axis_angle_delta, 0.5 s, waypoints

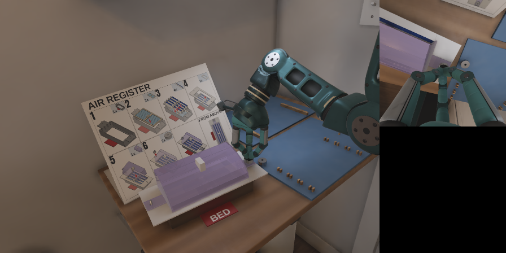R 353 95 86, 0 5 -100, -6 -100 -5, 0, tips 0 -6 152, 5 3 151, -5 3 152. Base. Camera -157 422 525, 83 -27 -49, -37 -92 -12

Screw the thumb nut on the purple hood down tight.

position: 0.0 -0.1 -1.1; rotation: -0.02 0.06 -1.00 13.8; gripper: 1.2; thumb: 0.0 2.1 -1.3; index: -2.4 -1.4 -1.9; middle: 2.4 -1.4 -1.9
base: 0.0 0.0 0.0
